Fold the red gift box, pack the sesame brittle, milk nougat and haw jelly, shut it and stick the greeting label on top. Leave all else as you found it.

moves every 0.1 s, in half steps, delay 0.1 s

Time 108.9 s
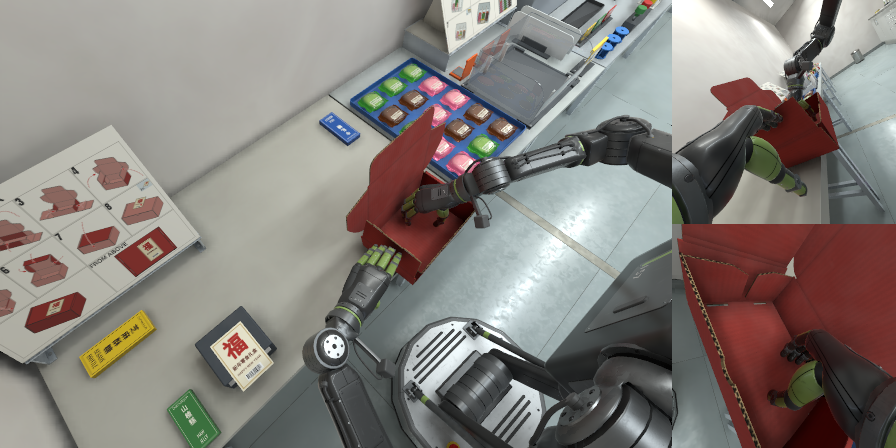C561 R557701363500600500401500512057t515510624i521582626m504582625r488583621l472585609e654643381 L524678314531581550457559431096t515512623i521392623m504394626r488393622l472396603e529661210

Li501500500
Ri501502500m500498501 Li501501500
Lt500497501i500504502m500503500r500504500l500503502
L506498508500502500500t500489502i500516502m500512500r500512500l500510505
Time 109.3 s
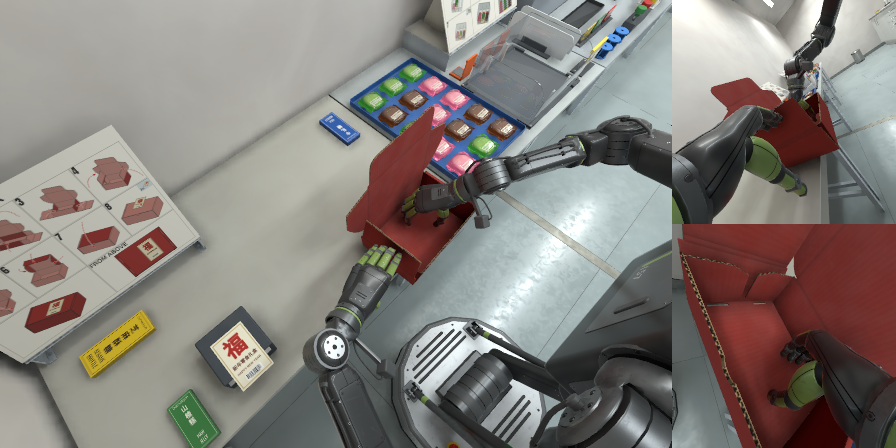C561 R557701363500600500401500512057t515511624i521583625m504582625r488583621l472585609e654643381 L524678314531581550457559431096t515512623i521393624m504394626r488393622l472396603e529661210

L509496516500504500500t500489501i500517501r500512500
L511494521500504500500t500488500i500513500m500511499r500512500l500509504
L513494521500504500500t500492500i500504500m500504500r500505500
Rm500499501 L513496521500504500500t500496500m500505500r500505500
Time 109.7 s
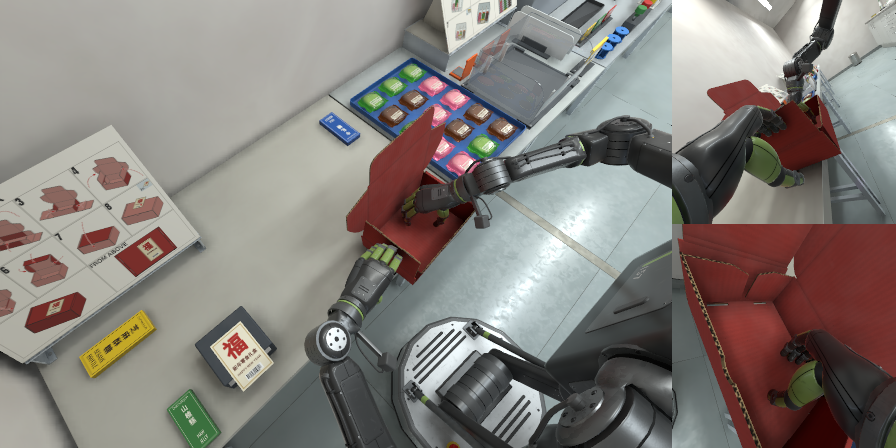C561 R557701363500600500401500512057t515511624i521583625m504582625r488583621l472585609e654643381 L526677317533581549456559433074t515498625i521411625m504408625r488408622l472408608e528662213

L511496521500506500500t500497500i500502500m500501500
Ri500501500 L511496521500506500500t500488500i500507500m500503500
L513496521500504500500t501476498i500512499m500506499
L513496519498504500500t500502500i500497500m500501500
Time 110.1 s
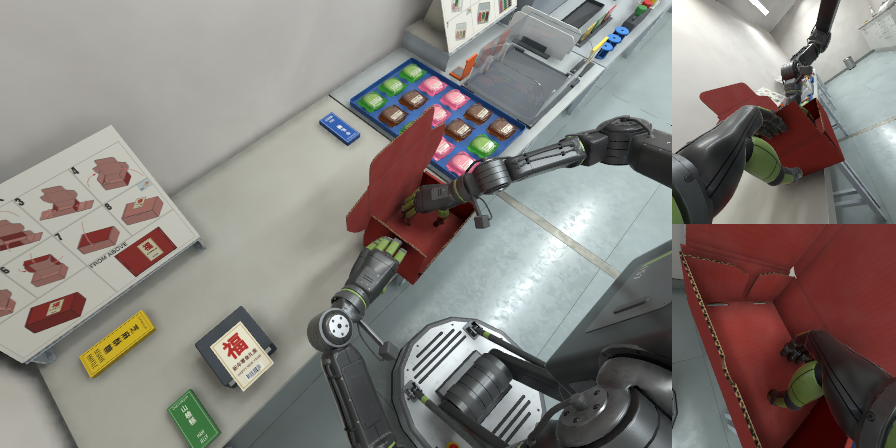C561 R557701363500600500401500512057t515511624i521583625m504582625r488583621l472585609e654643381 L528677321535580548453559435060t515489625i521417625m504412625r488411622l472409609e527663217

Ri499501500 L513494519500504502500
Rm500500501 L513494521500504500500t499514500
Ri499500500 L513494521500506500500
Rm501500501 L521508529496508504500i500496500
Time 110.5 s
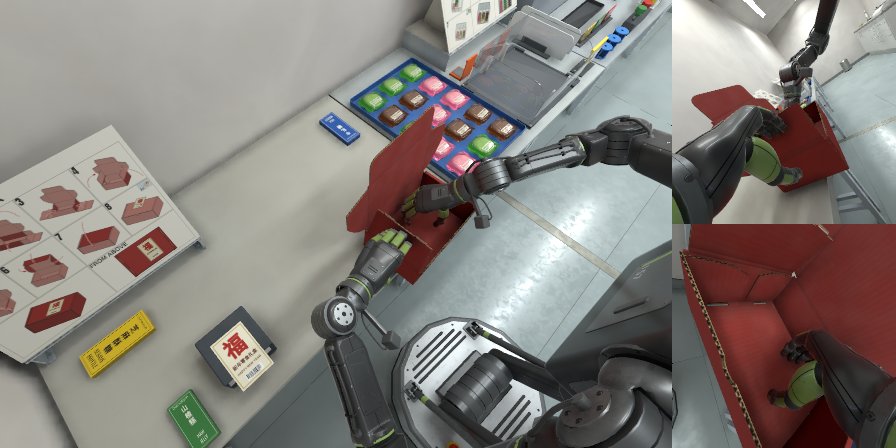C561 R557701363500600500401500512057t515511624i521584625m504582625r488583621l472585609e654643381 L531676325536581547451559436065t515494625i521415626m504412625r488411622l472409609e526664221

L532522542490510510500i500495500
Rt504503501 L532538542481508515500i500495500
L528548533477506519500i500495499
L519552517475504523500
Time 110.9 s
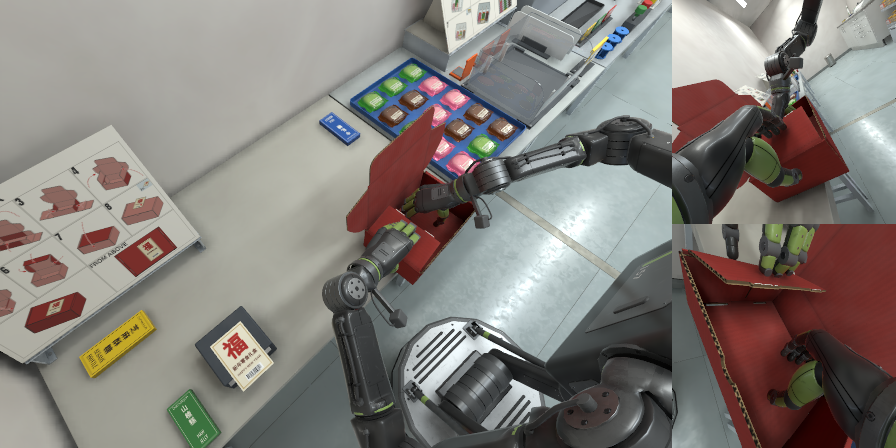C561 R557701363500600500401500512057t515511625i521584625m504582625r488583621l472585609e654643381 L537682332532588536442548434067t515494624i521411626m504413625r488411622l472409609e524664230

Rm500501501 L512550505475502523500i500501500
Rt503503500i500499500 L504532500483500515500
hold
Ri501499500 L500502498498500502500i500501500
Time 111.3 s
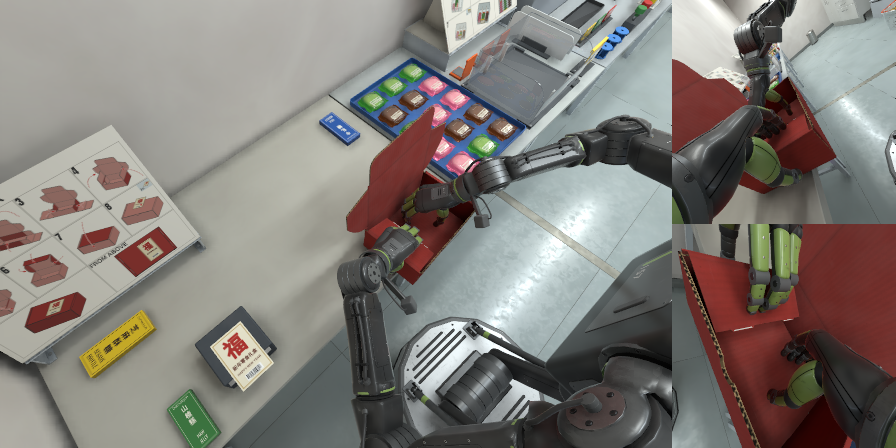C561 R557701363500600500401500512057t516511625i521584625m505583625r488583621l472585609e654643381 L538691333520595522436530429068t515494624i521411625m504411625r488411622l472409609e521664235

Rm499501501 Li500501500
Li500502500
Rt502502500i500499500 Lt500496500i500501500r500503500l501503500
L500494502t500495500m501500500r500505500l501505500
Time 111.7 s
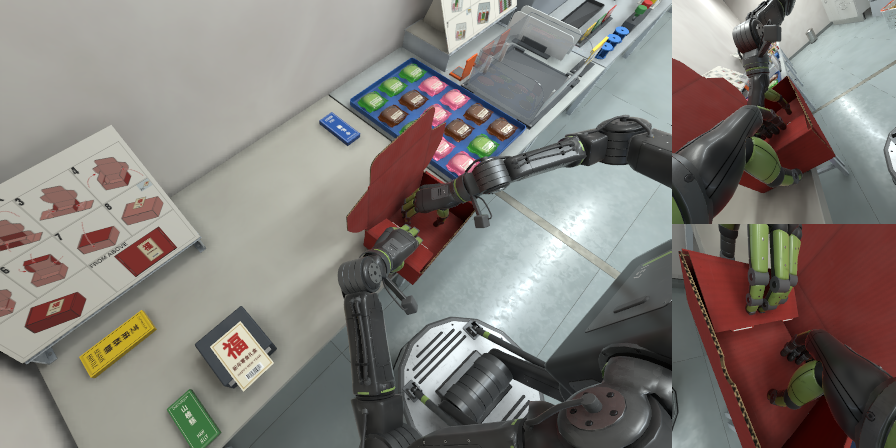C561 R557701363500600500401500512057t515511625i521583625m504583625r488583621l472585609e654643381 L538691333520595522436530429068t515494624i521411625m504411625r488411622l472410609e521663235

L502486506t500495500m501500500r500505500l500505500
Ri500499500m499502501 L502486508t500495500m500501500r500505500l500505500
L504492506t500496500m499500500r500505500l500506500
Ri500498500 L502502504496500504500t500496500r500505500l500505500
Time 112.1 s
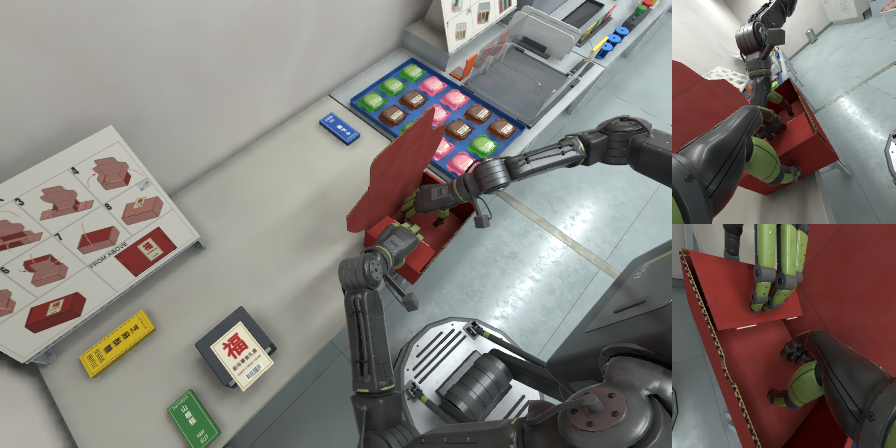C561 R557701363500600500401500512057t515511624i521583625m504582625r488583621l472585609e654643381 L539689334520596522436530429062t515488624i521411625m504411625r488417622l473417609e521663236

L502508502492500508500t500501500i500501500r500499500l500502500
Rt503502500 L500510500488500509500t500493500i500505500m500502500l500495500
L498510498488500509500
Rm500502501 L496510498490500510500i500505500m500503500r500501500l500497500
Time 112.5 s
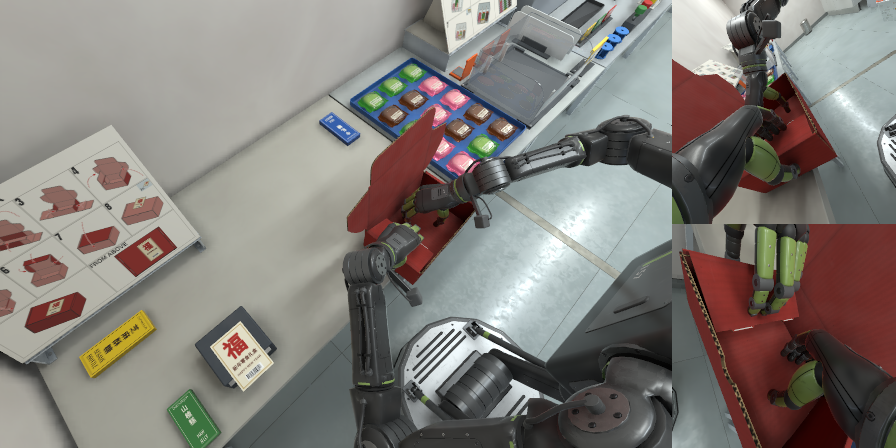C561 R557701363500600500401500512057t515511624i521583625m504582625r488583621l472585609e654643381 L539690334514598516434521428057t515485624i521413625m504412625r488417622l473417609e520662238

L496510496490500510500t500495499i500505500m500504500l500501500
Ri501498500 L496510496492500508500i500506500m500505500r500502500l500502500
L496508496492500506500t500496499r500501500l500503500
Rm500503501 L496508494492500506500t500497500i500506500
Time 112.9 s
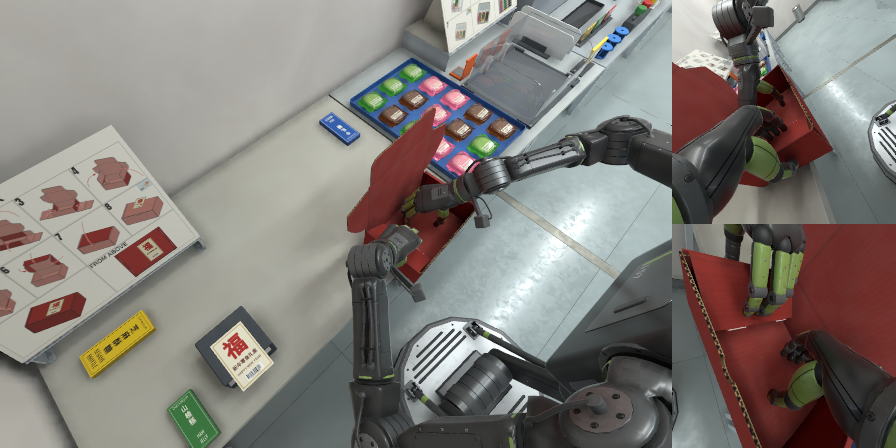C561 R557701363500600500401500512057t515511624i521583625m504583625r488583621l472585609e654643381 L538692333508599509433512427049t515479624i521415625m504415625r488418621l473417609e518661240

L496506494494500508500t500497500m500503500r500501500l500502500
Ri500498500 L494506494494500506500i500505500l500502500
Rm499503502 L494504494494500506500t500498500i500505500m500503500l500502500
L496502496496500504500t500498500i500506500m500503500l500502500
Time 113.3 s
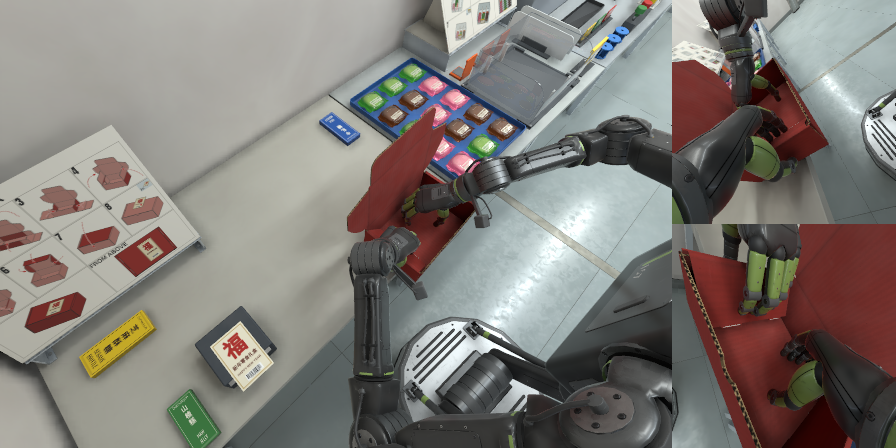C561 R557701363500600500401500512057t515511624i521583625m504583625r488583621l472585609e654643381 L537694332504600504433506426044t515476624i521417625m504416625r488419621l472420609e518661241

Rt502501501 Lt500498500m500503500
Lt500498500m500503500r500501500l500502500
R500500500500500500500 Lt500498500i500505500m500503500
Rt502501500i500501500 Lt500498500i500506500m500503500l500502500
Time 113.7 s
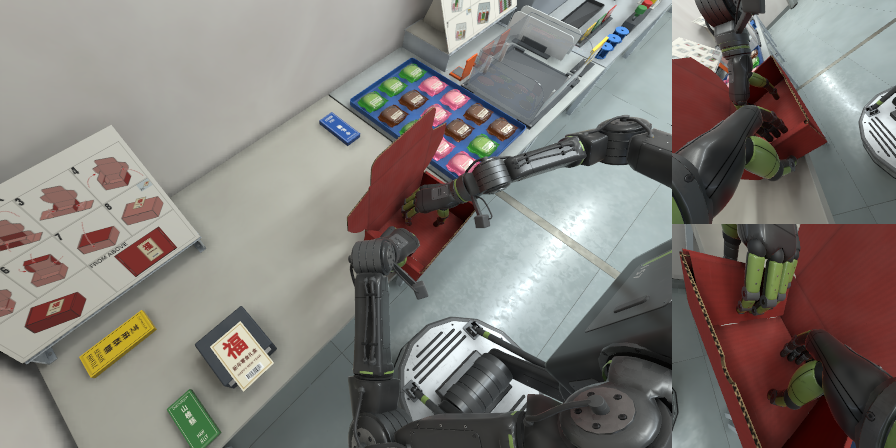C561 R557701363500600500401500512056t515512625i521581625m504583625r488583621l472585609e654643381 L536694331503600503433504426040t516474624i521419625m504418626r488420622l472422609e517661242

Rt500500499 Lt500498500m500503500
Rt499499499 L502498498t500498499i500505499m500503499r500501500l500502500
Rt498498500m500502500 Lt500497499m500503499l500502500
R506508498m500501500
